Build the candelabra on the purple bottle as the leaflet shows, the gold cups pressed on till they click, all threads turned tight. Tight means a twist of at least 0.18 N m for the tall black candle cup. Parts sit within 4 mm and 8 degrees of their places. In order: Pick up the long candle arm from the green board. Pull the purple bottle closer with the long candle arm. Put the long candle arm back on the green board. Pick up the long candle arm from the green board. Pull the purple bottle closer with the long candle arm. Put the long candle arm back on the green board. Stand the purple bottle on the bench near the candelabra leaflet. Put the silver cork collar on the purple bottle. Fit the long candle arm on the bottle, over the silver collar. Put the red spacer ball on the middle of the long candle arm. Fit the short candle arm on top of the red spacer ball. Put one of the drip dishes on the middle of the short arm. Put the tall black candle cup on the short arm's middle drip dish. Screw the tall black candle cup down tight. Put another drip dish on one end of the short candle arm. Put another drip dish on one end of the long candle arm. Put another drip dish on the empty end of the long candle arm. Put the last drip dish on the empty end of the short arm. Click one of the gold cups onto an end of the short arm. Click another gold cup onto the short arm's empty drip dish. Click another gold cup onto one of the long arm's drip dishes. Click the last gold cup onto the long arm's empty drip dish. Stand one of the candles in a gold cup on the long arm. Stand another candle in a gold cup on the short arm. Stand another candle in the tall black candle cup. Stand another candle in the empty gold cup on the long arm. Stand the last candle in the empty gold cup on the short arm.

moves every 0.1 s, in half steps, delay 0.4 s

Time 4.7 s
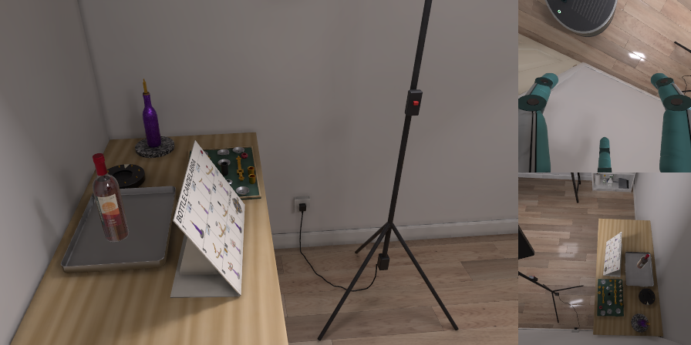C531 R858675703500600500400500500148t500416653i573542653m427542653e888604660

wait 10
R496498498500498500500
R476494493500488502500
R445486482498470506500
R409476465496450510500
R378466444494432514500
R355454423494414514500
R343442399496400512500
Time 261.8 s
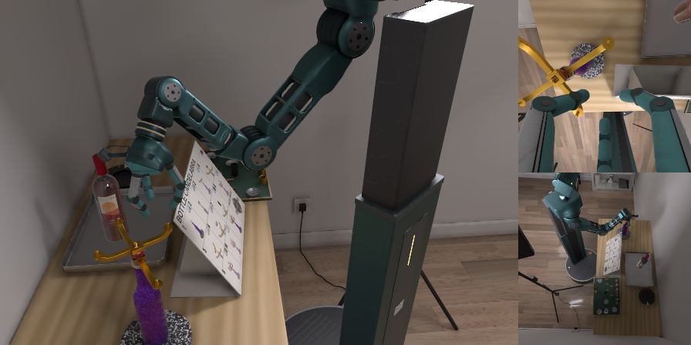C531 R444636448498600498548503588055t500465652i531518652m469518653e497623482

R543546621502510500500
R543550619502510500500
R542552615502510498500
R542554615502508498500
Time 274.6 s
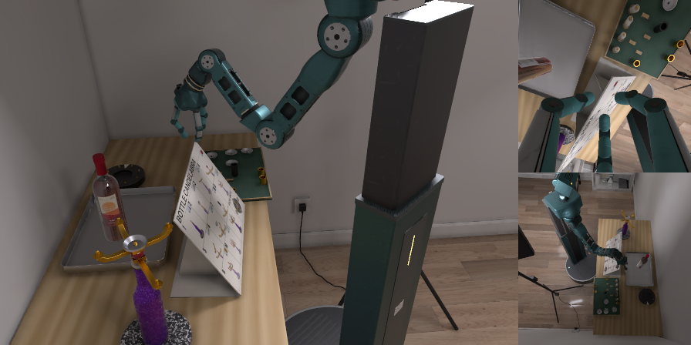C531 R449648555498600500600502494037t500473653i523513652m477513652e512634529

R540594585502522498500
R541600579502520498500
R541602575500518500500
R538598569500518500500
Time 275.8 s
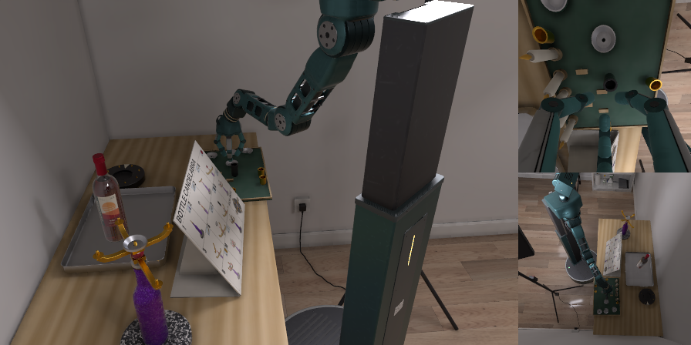C531 R472698608500600499588500452037t500473653i523513652m477513652e524632546

hold
hold
hold
R500500498
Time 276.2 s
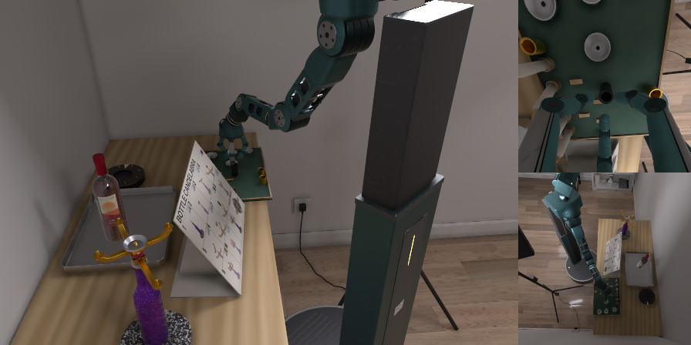C531 R473702610500600499587500450037t500473653i523513652m477513652e524631548

hold
R500500498
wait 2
R502512500
R504524502502500500500
R504536502
R502542502
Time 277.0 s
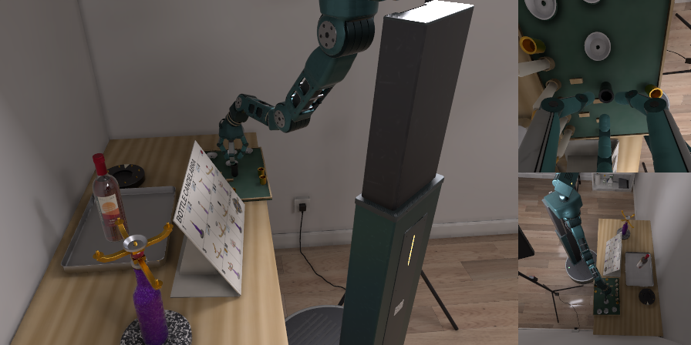C531 R473702610500600500587500450037t500473653i523513652m477513652e524631547

R500540502
R500532502t500504499i498499500m502499500
R500522500t500506499i497498500m504498500
R500512500t500505500
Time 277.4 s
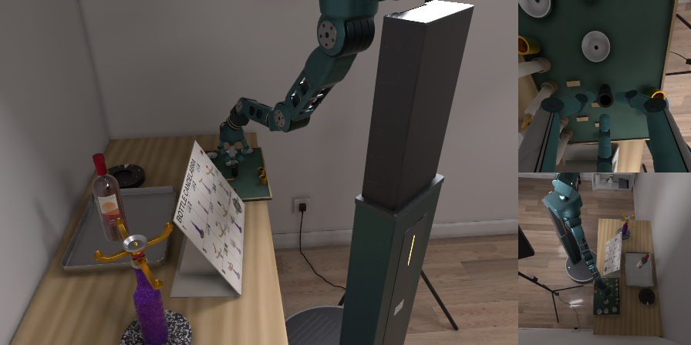C531 R474706610500600500587500450037t500473653i523513652m477513652e524631548

Rt500504500i497498500m504498500
R500500500t500504500i497498500m504498500
Rt500505500i497498500m504498500
Rt500499500i496498500m501500500
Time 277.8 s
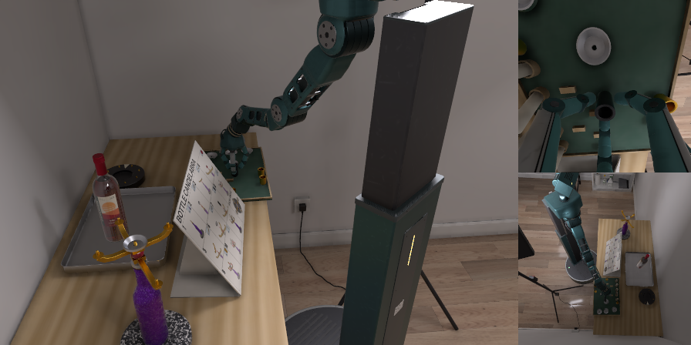C531 R474713610500600500587500450032t500477652i522512652m479512652e522628551

Rt500503498i496498498m505497497
Rt500508496i491495495m510494495
Rt500510496i490494494m512493494
hold
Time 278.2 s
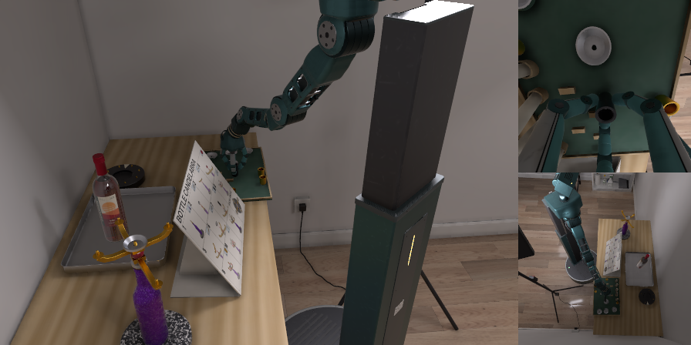C531 R474714610500600501587500450025t500481653i519511652m482510653e522628551

R500496500
R500480498
R498460496
R496432482500494500500
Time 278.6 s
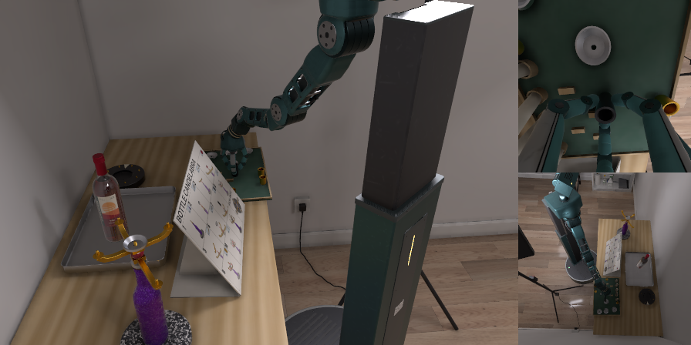C531 R474714610500600500587500450022t500482652i517510652m483510652e522628551

R495410466500488500500
R493400442500482500500t500509496i489493495m512493494
R487398425498478500500i488493494m513492493
R486402411498472498500
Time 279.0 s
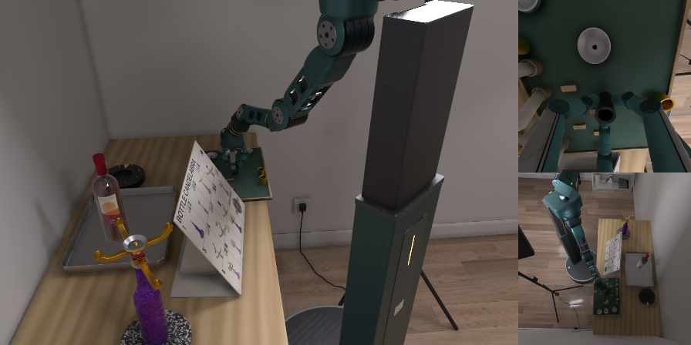C531 R474710610500600501587500450022t500482652i517510651m483510652e523630549

R483406403498468498500
R481416397498468498500
R480422393498466500500
R478426388496466500500
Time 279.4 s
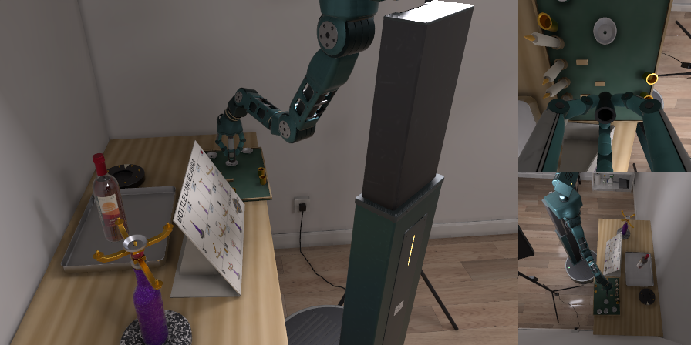C531 R472690600499600501592501460022t500482652i517510651m483510652e528637539

R478430386496464500500
R476434384496464500500
R475440382496462500500
R473444378498462500500
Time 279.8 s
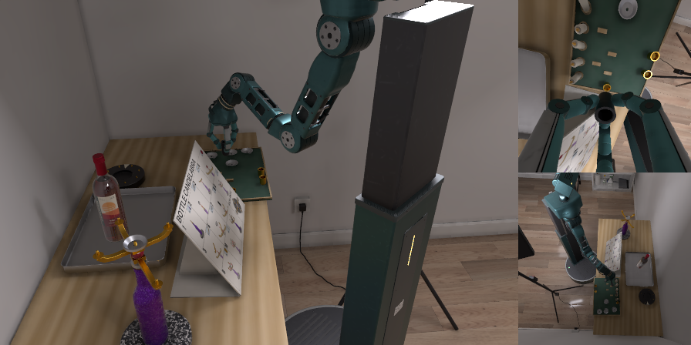C531 R469672579499600501598501482022t500482652i517510651m483510652e528640531

R471448378498460502500
R471454376496458502500
R469458374496458502500
R466464372498456500500
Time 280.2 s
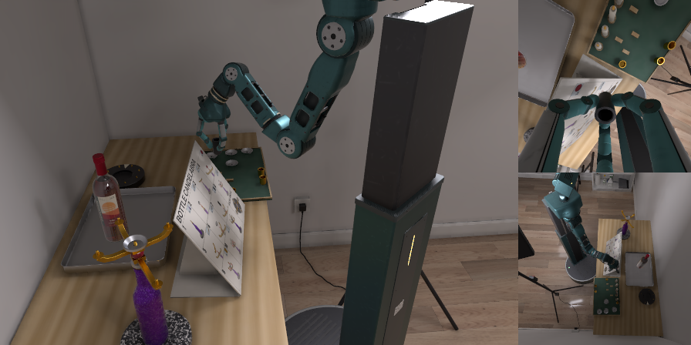C531 R464658555499600500600501507022t500482652i517510651m483510652e526640525

R466468372498454500500
R464472371498452502500
R464476371500452502500
R464480371500450502500
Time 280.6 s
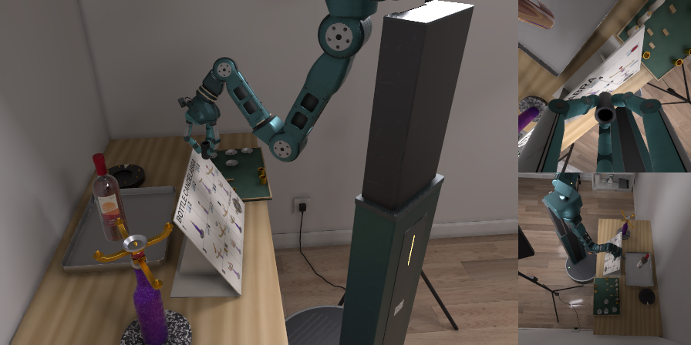C531 R459649530497600499594503535022t500482652i517510651m483510652e519639519

R464480371500448500500
R464482371500446500500
R466484368500444500500
R468484368498442500500t500510496i489493495m512492494
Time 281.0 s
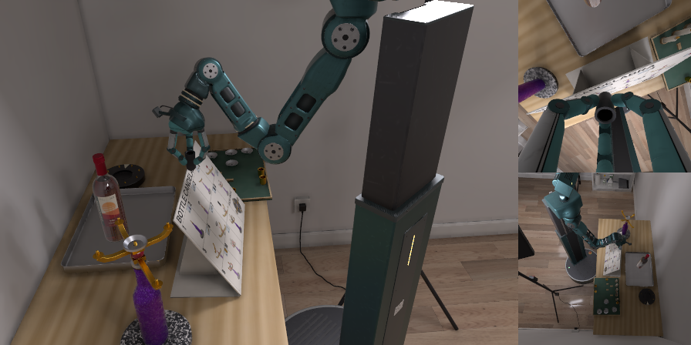C531 R452643504497600499577503563022t500482652i517510651m483510652e510636511

R468482368498440500500
R472480372500438500500
R475480376500436500500
R480478383500436500500
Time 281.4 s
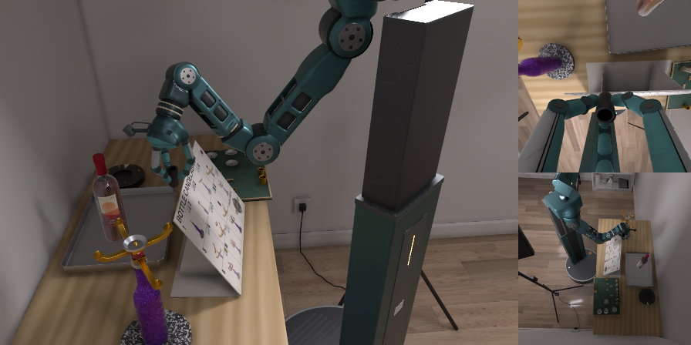C531 R445640477498600499548501588022t500482652i517510651m483510652e500629499

R484476389498436500500
R489476401498438500500
R490476415500442500500
R494480432500452500500
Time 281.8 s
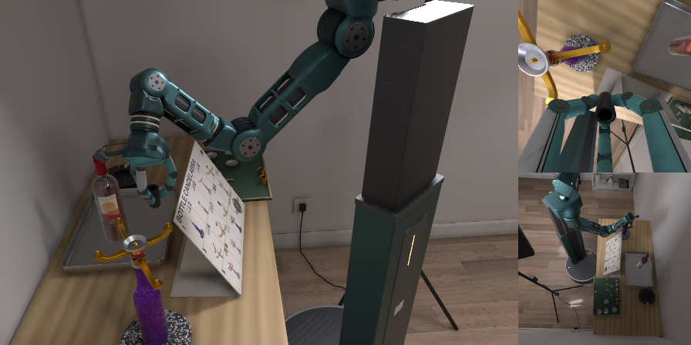C531 R439636451499600500506500600022t500482652i517510652m483510652e491618486

R497482448500462500500
R501488466498472500500
R500490478498482502500
R501494490500492502500
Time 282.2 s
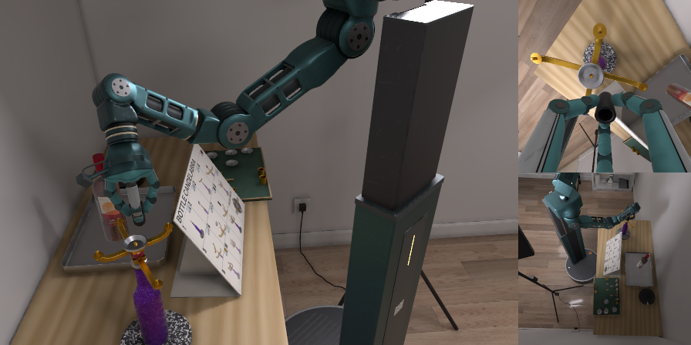C531 R437631430500600500463500593022t500482652i517510652m483510652e484602473

hold
hold
R500500502498500500500
hold
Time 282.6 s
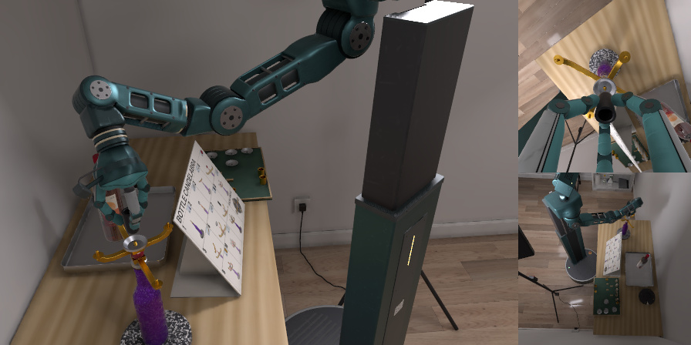C531 R436629422500600500444500583022t500482652i517510652m483510652e481591467

hold
hold
hold
R500510498
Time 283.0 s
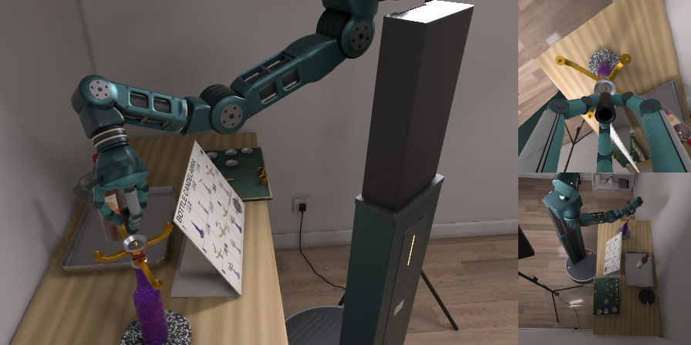C531 R437629421500600500443500582022t500482652i517510652m483510652e481591467

R498522498502500498500
R498532498
R498530500500500500500t500510495i489493494m512492494
R500526500i489493494m512492494
R500518500i489493494m512492494
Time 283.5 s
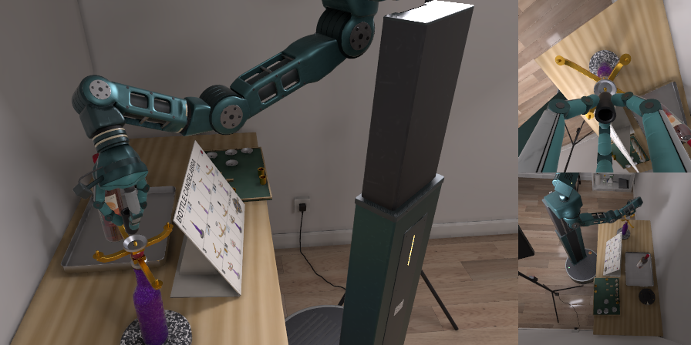C531 R436629421500600500443500582022t500482652i517510652m483510652e481591467

Ri489493494m512492493
R500502500i489493495m512492494
Ri489493495m512491494
Ri489493495m512492494
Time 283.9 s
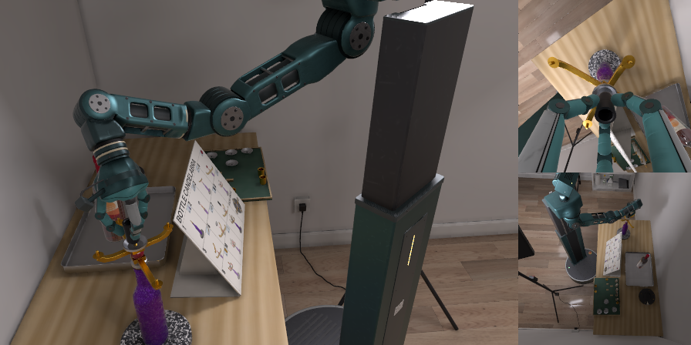C531 R436635421500600500443500582022t500482652i517510652m483510652e482592467

Ri489493495m512492494
Rt500509496i490493495m511492494
R498502500500508500500i491494495m510492494
R498502500500540500500i491494496m510493495
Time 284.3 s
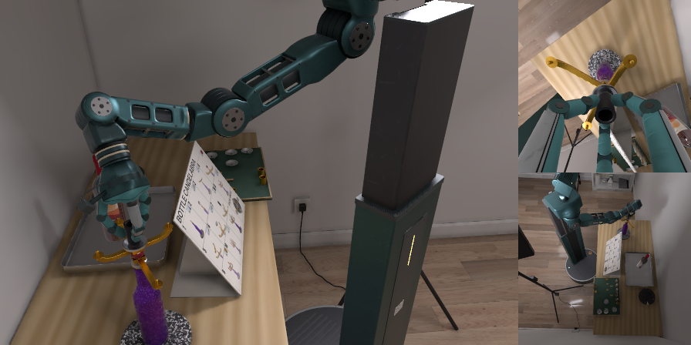C531 R436636421500600500443500582022t500482652i517510652m483510652e482593467

R498502500500574500500t500508496i491494496m510493495
R498502500500590500500i491494496m510493495
R500502500500594500500i491494496m510493495
R500502500500594502500i492494496m510493495
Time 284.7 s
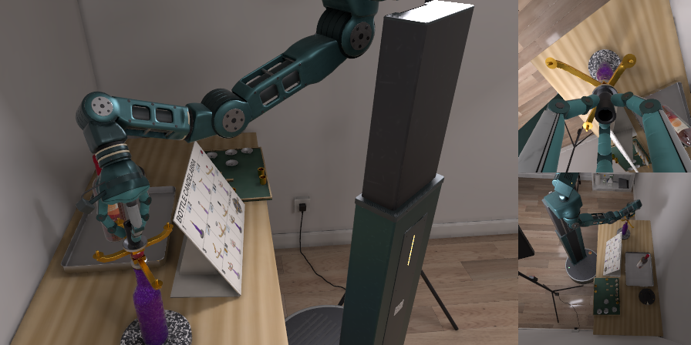C531 R436636421500600500447500585022t500482652i517510651m483510652e482593467

R500502500500594502500i492494496m509493495
R500502500500594500500i492494496m509493495
R500502500500588500500t500506498i494496497m507495497
R500502500500556500500t500502499i498499499m502498499
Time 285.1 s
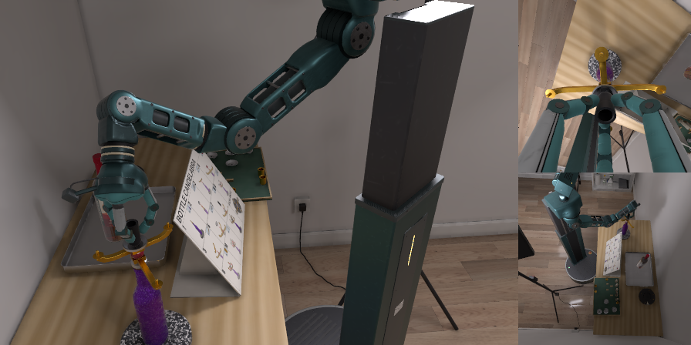C531 R436636421501600500507500600022t500482652i517510652m483510652e488605469

R502502500502512500500t500499500i501500500m499500500
R502502500502456500500t500499500m499501500
R500502500500410500500t500499500i501501500m498501500
R500500502500388500500
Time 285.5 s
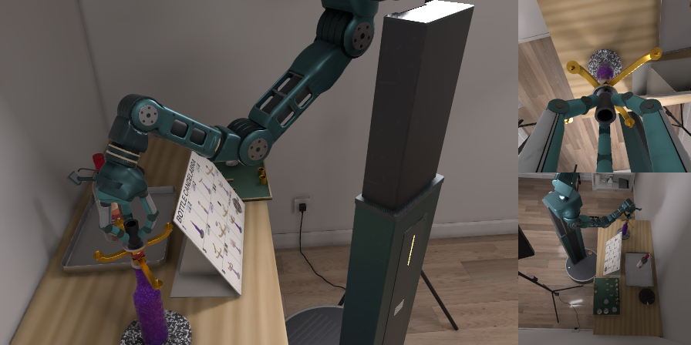C531 R436636421501600500564500576022t500482652i518510652m483510652e494611468

R500498502498386500500
R500498500498386498500i499500500
R498498500498388498500
R500498498500400498500
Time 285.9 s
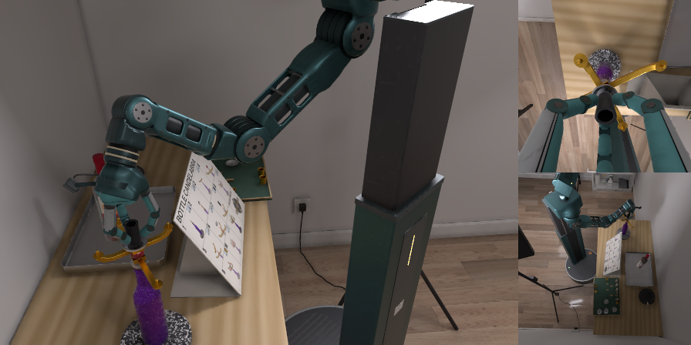C531 R436637421500600501531499595026t500480652i519511652m481511652e492610468

R498498500500416500500
R500498500500428500500t500501500m501499500
R500498500498454498500t500504500i497498500m503498500
Rt500499500
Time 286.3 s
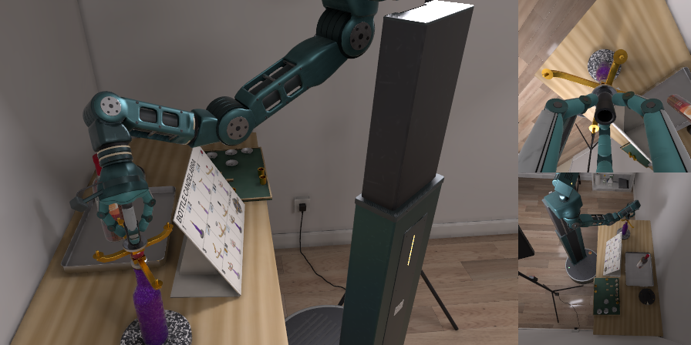C531 R436637421500600501453499588027t500480652i519511652m481511652e484598468

R500500502500500500500m499500500
R500502500500508502500t500503499m503498498
R500502500500534500500t500507498i494497497m507496497
R500500500500562500500i495497497
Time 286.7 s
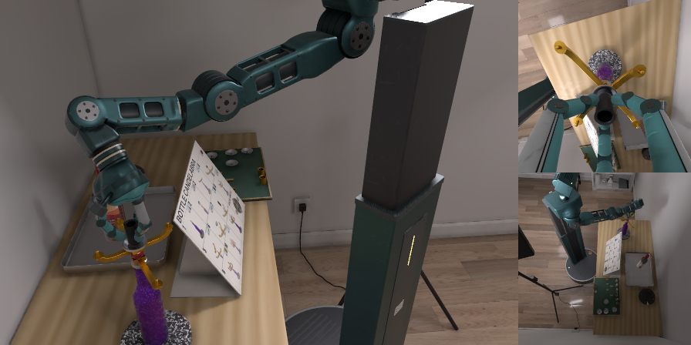C531 R436637421501600500421501561025t500481652i518510652m481511653e479582465

R500500502500580500500i494497497m508496497
R500500502500596500500t500506498i493496497m509495496
R500500502502608500500i494497497m508496497
R502500500500612500500t500507497i493496496m508495496
